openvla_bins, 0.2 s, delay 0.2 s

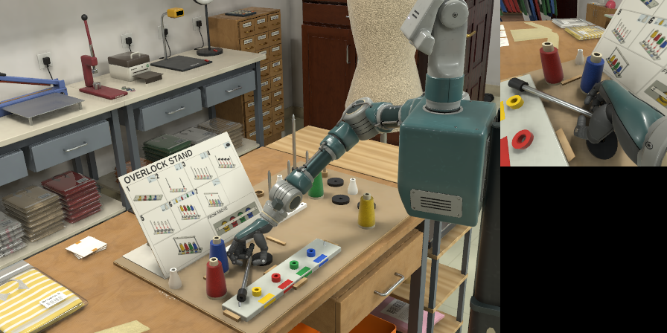R -6 276 1664, 0 99 -10, -100 1 9, 14, tips 17 26 106, 17 68 108, 6 44 74, -10 40 66, -21 39 60. Base. Camera 941, -6 -91 -40

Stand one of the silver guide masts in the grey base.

128 131 130 128 128 128 37 128 128 128 128 128 128 128 128 128 128 128 128 128 128 128 128 128 128
